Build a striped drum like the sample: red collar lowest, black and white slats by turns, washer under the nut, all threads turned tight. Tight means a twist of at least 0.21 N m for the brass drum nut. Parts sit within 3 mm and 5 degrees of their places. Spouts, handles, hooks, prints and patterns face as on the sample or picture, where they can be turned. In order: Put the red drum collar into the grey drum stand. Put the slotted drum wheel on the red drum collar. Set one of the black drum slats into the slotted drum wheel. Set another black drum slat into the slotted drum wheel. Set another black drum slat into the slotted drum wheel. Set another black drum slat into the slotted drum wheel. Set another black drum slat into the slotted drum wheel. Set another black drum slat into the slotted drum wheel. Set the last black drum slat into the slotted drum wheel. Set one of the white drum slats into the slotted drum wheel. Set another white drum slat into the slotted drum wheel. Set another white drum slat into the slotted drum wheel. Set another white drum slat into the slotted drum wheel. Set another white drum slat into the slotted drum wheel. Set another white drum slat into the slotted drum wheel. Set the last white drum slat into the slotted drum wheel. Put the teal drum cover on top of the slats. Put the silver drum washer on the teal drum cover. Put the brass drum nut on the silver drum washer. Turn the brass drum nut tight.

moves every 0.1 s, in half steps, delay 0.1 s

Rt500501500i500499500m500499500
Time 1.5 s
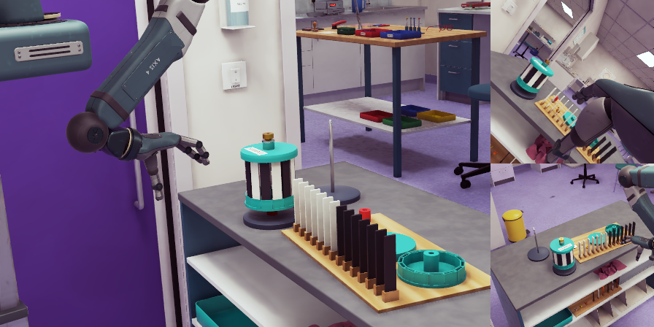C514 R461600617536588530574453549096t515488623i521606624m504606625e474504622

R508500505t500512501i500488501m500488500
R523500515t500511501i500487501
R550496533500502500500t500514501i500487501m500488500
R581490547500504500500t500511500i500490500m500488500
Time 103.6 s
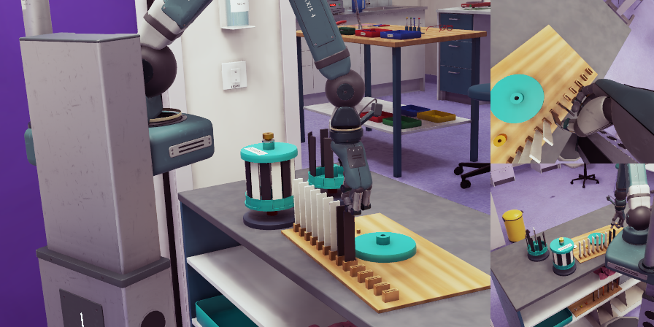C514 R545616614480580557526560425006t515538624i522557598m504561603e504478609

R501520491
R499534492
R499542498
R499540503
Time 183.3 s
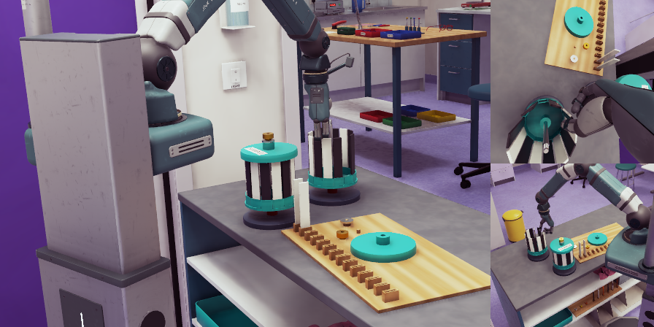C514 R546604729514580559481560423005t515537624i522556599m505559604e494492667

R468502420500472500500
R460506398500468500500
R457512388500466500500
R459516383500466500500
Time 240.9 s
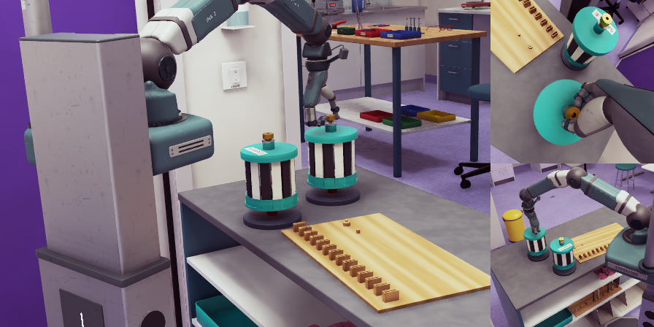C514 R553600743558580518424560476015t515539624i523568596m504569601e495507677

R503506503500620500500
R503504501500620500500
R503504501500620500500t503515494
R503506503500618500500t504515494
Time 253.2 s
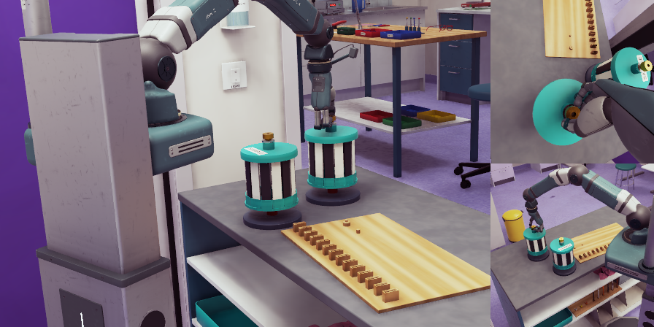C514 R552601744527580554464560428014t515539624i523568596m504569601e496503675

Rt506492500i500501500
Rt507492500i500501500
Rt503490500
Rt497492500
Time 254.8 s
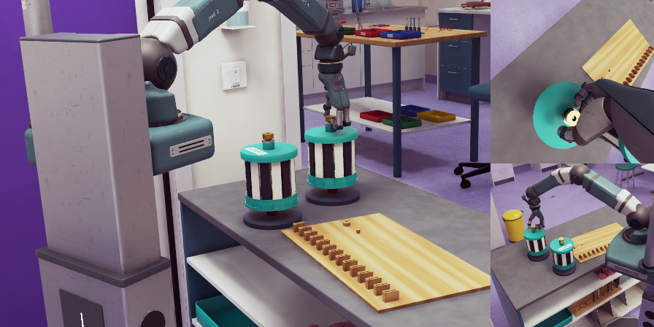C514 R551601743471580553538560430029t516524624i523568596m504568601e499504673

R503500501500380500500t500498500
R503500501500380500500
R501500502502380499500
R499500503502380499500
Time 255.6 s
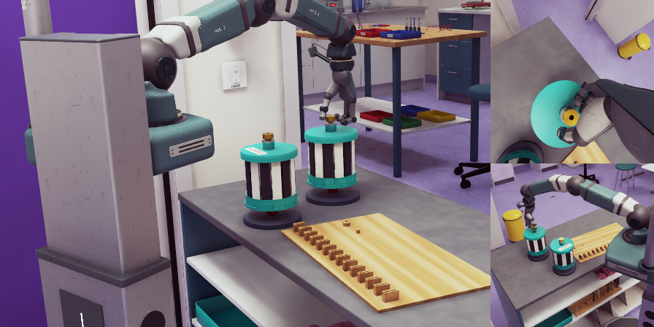C514 R551601741452580464564560548031t515522624i523568596m504568601e503519677

R496500501500380500500
R496500501500378500500
R496500501500378500500
R497500499500378500500
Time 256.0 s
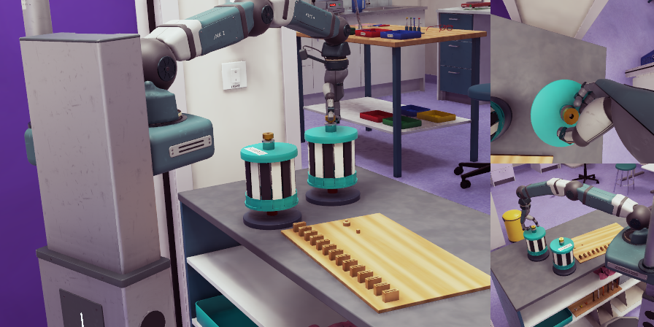C514 R552601741496580440505560580031t515522624i523568596m504568601e502525680

R497500499500380500500
R497500499500380500500
R497500497500380500500
R497498497500380500500
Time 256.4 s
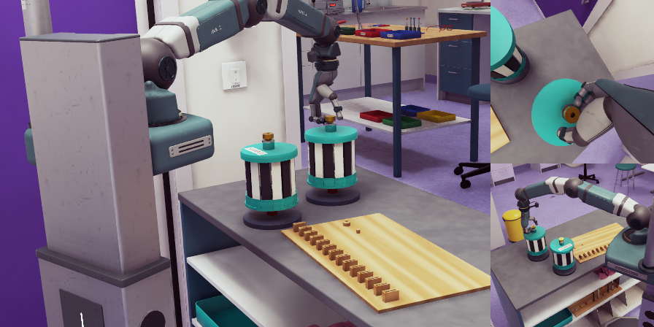C514 R553601741543580458443560556031t515522624i523568596m504568601e499520681

R497498497500380500500
R499500496498380501500
R500500494498380501500
R501500497500384500500
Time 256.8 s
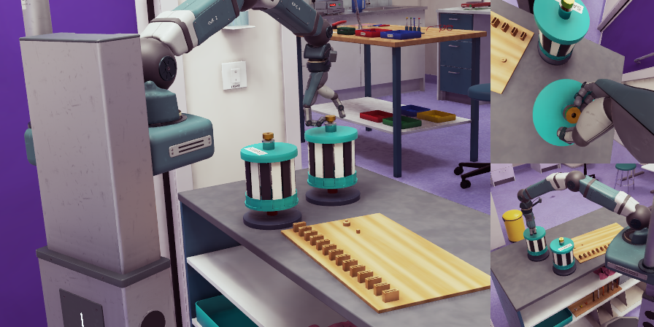C514 R553601742560580505420560493031t515522624i523568596m504568601e496510679

R504500499500404500500
R506500500500432500500
R506500500500464500500
hold
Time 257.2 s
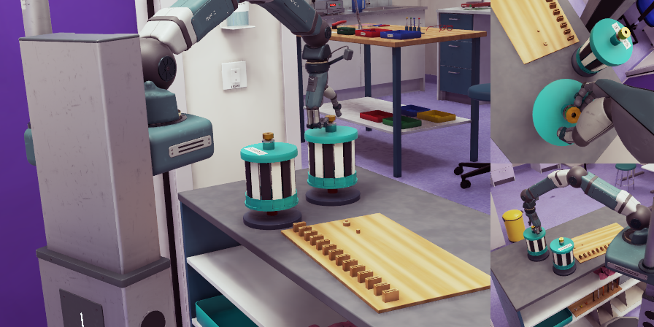C514 R553601744546580538439560449031t515522624i523568596m504569601e495506677

hold
hold
Rt498507501
Rt499511500
Rt499512499
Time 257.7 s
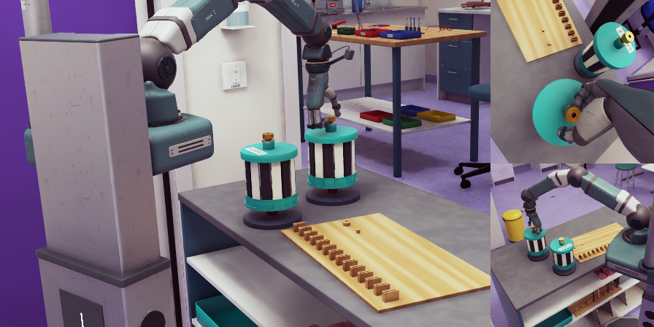C514 R553601744545580540440560447029t515525624i523568596m504569601e495505676

Rt501514498
Rt502513497
Rt502513497
Rt503514496
Rt503515495
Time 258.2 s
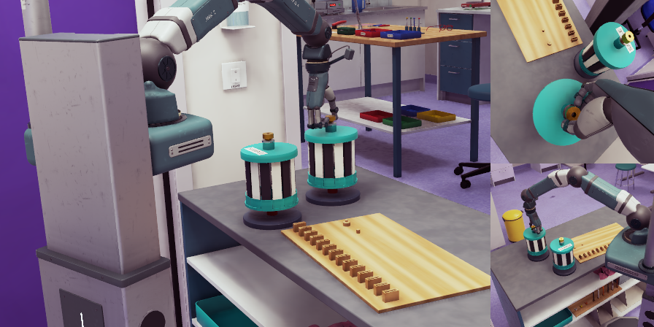C514 R553601744545580540440560447017t515538623i523569596m504570601e495505676

Rt502515495
Rt502515495i500498500
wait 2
R508502497500548500500
R508500497500594500500
R508500497500618500500
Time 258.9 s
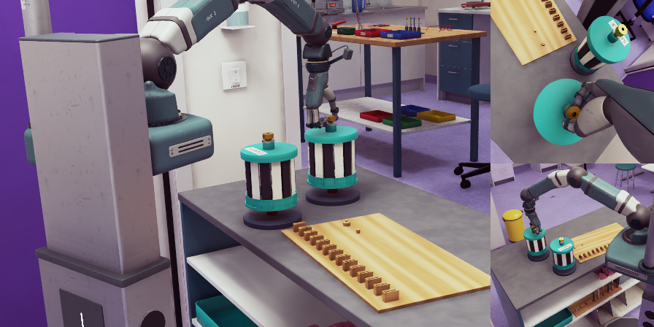C514 R553601744553580529430560461016t515540623i524570596m504571601e496506677

R508502497500620500500
R506502498500620500500
R506502498500620500500t504513495i500498500
R506502498500622500500
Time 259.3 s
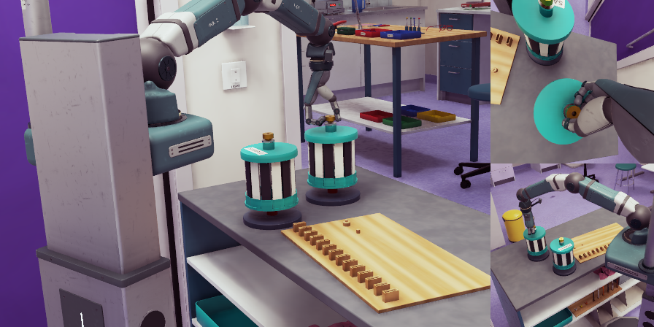C514 R554601742557580481424560525016t515540623i524571596m504571601e497513680

R506502498500622500500
R504502499500620500500
R504502499502620499500t502512496m500499500
R502502499500620500500
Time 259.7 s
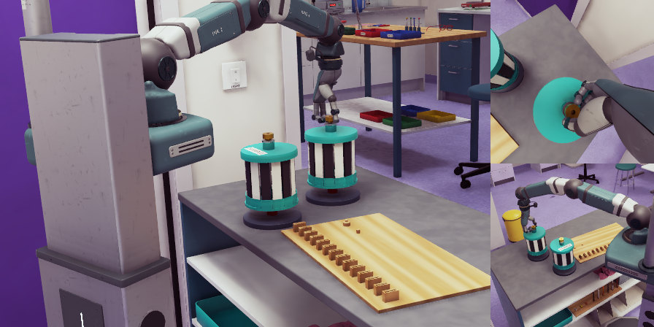C514 R554601740524580445468560573013t516542623i524571595m504569601e500522681

R500502500500620500500
R501502502500620500500
R501502502500620500500
R500502504500620500500
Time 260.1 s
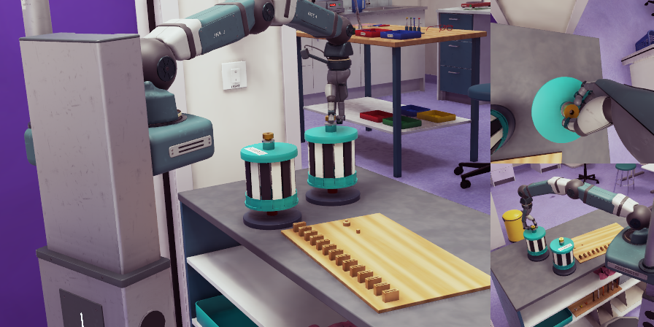C514 R552601739474580445533560572013t515541623i524570596m504568601e503523679

R500502504500620500500t506512496
R500502506501620497500t508511496i500499500
R498502507500618500500t510511496
R499504509500618500500
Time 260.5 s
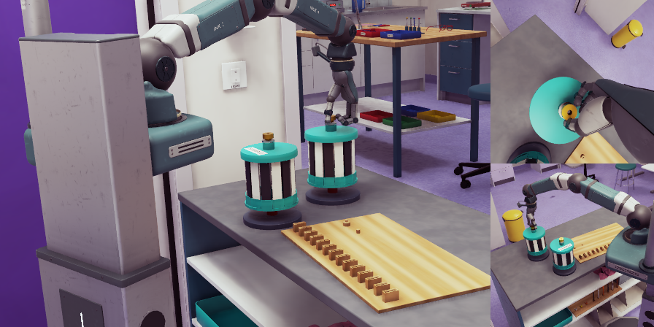C514 R550601740443580483576560523012t513542623i524568596m504568601e503516676

R501504508500620500500t510510497
R502504506500622500500
R504504505500620500500i500499500
R505504507500620500500t508511496
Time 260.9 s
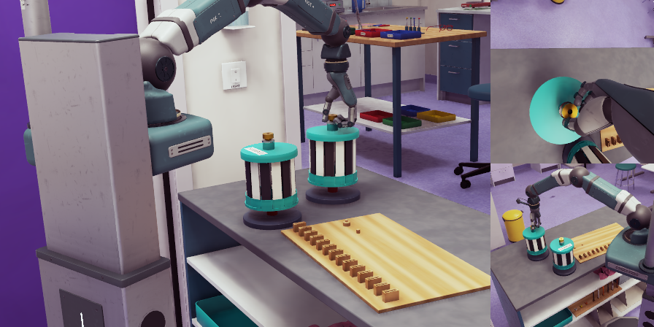C514 R549601742449580531568560459012t515541623i524568595m504568601e501508674

R505504507500620500500i500498500
R506504504498620501500
R507504502498620501500
R507504502500620500500
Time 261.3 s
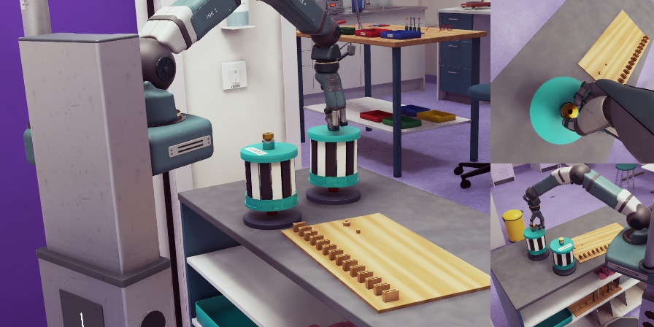C514 R551601744489580559515560422012t515542623i524568595m504568601e498503673

R506504500500612500500
R506504498500572500500
R507504495498530501500
hold
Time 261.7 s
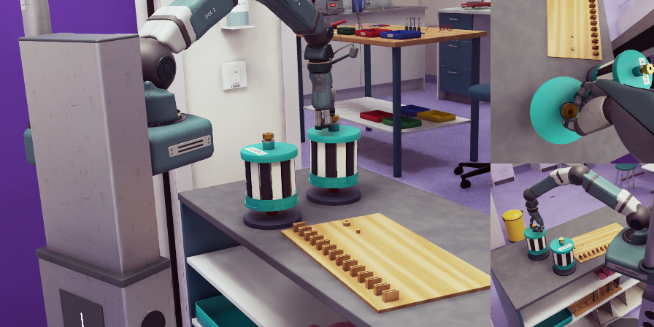C514 R552601744526579555466561428012t515542623i524568595m504568601e496503675

R506504498
R506504498500500500500
hold
hold
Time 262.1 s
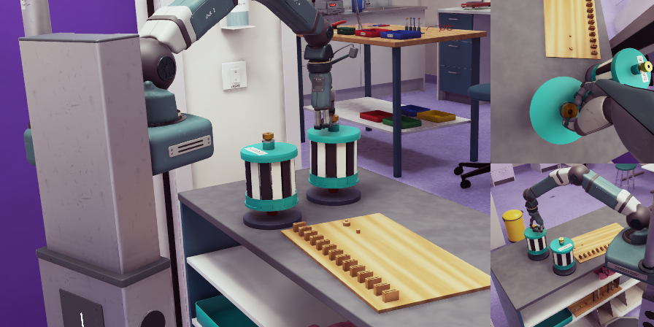C514 R552601744527580554465560428012t515542623i524568595m504568601e496503675

Rt500494500i500499500
Rt504492500
Rt506493500
Rt509492500
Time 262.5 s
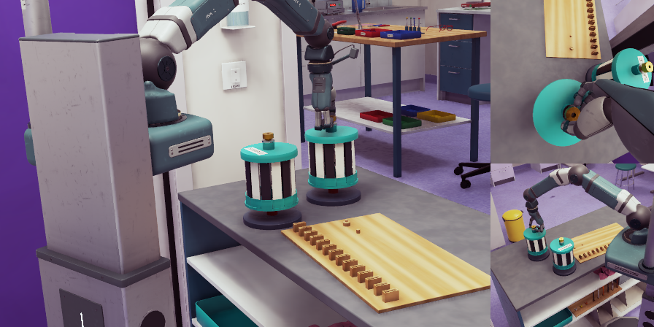C514 R552601744527580554465560428019t516534624i524568595m504569601e496503675

R503498501t503489500i500501500
Rt497488500
R499500503t494493500
hold
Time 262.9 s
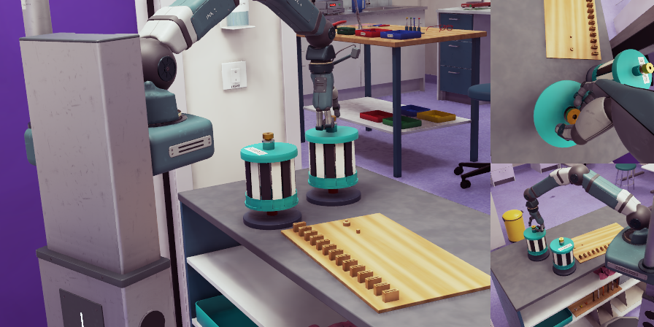C514 R553601743527580554465560428030t520524624i524568595m504569601e496503674

Rt497500500
R501500502
R503500501
hold
R503500501500498500500
R502500499500488500500
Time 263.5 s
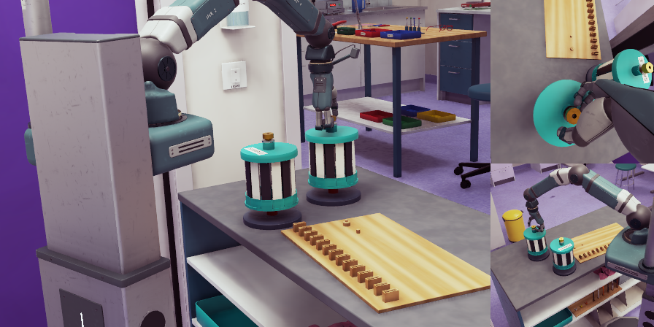C514 R552601743527580554465560428031t516523624i524569595m504569601e496503675

R502500499500472500500
R504500499500436500500
R504502499500402500500
R506502498500384500500
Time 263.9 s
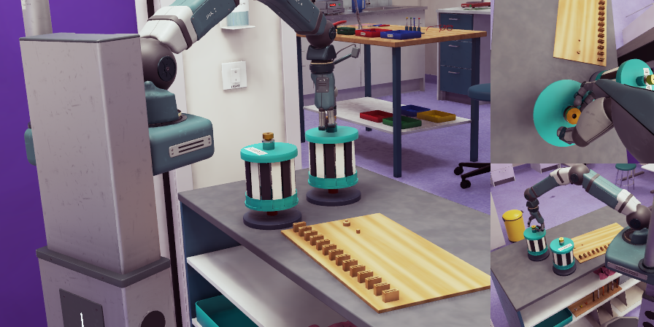C514 R552601744514580559482560422031t516523624i524569595m504569601e497503674

R504500500500380500500
R503500501500380500500
R503500501500380500500
R503500501500380500500t499500501
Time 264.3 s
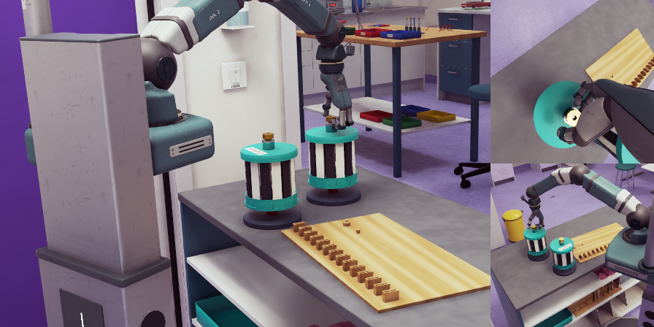C514 R551601743466580549546560434031t516523624i524569595m504569601e500505673

R503502501500380500500
R501500502500380500500
R501500502500378500500
R500500504500378500500
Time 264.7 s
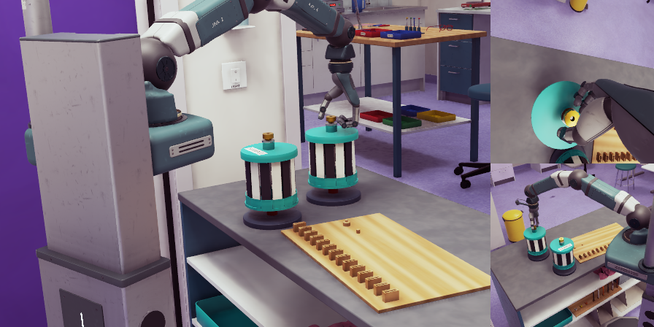C514 R551601742440580506579560491031t515522625i524569595m504569601e503513675

R500502504500378500500
R499500503500380500500
R498500501500380500500
R498500501500380500500
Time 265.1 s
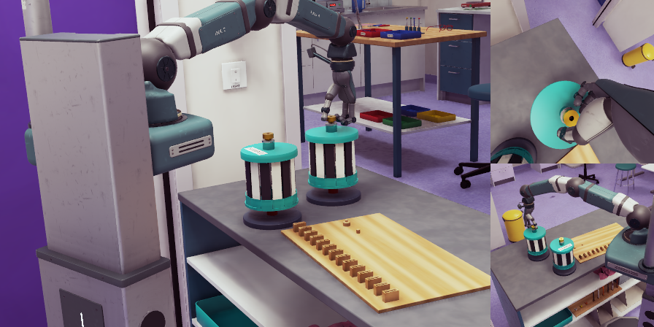C514 R551601741456580458558560555031t515523625i524569595m504569601e504522678

R496500501500380500500
R496500501500378500500
R498498501500380500500
R497500499500380500500
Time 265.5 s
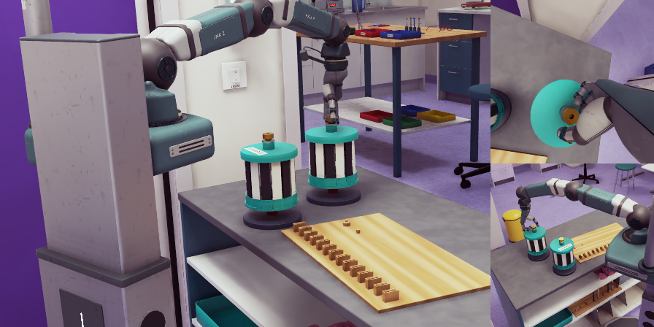C514 R552601740503580440496560580031t515523625i524569595m504569601e502525680

R497500499500378500500
R497498499500380500500
R497498497500380500500
R497500497500380500500
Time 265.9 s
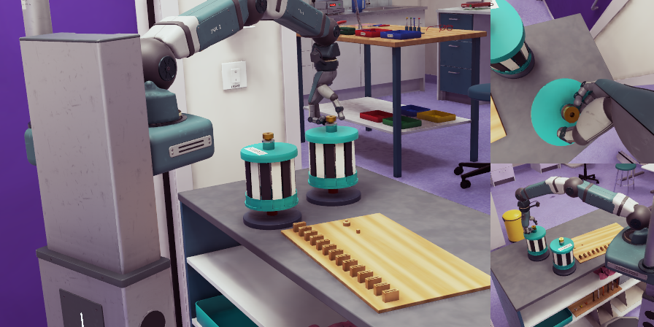C514 R554601741547580463437560549031t515523625i524569595m504569601e498518681

R499500496500380500500
R499500496500380500500
R501500497498384501500
R504500499498406501500
